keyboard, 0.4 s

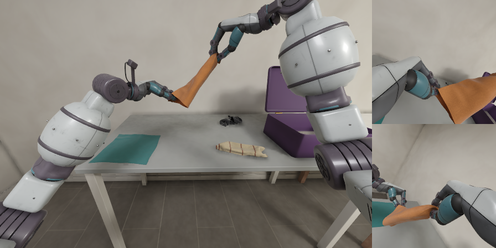R 121 -23 589, -37 86 35, -62 -51 59, 0, tips 22 53 151, 30 71 154, 6 67 152. L -63 134 605, 87 44 24, 21 13 -97, 0, tips 20 -49 154, 33 -60 154, 5 -61 155. Base. Head 0 24. Camera 1214, 0 41 91, 100 0 0

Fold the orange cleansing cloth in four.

R> d15 f24 w1 e9 j1 L> a15 r26 w4 i2 q3 j13
